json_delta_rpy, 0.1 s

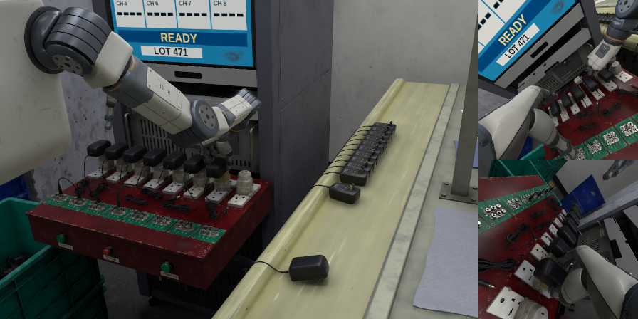R 531 -155 750, 25 0 -97, 0 100 0, 35, tips 15 23 124, 20 72 126, 4 73 125, -13 70 122, -28 70 109. L 385 32 915, 0 0 -100, -100 0 0, 96, tips 15 12 123, 21 -106 124, 4 -106 125, -13 -107 122, -28 -104 102. Camera -508 -741 1287, 82 41 -40, 43 -90 -5

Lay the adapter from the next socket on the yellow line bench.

{"right": {"position": {"x": -0.1, "y": -0.3, "z": 4.4}, "grip": 0.21}}
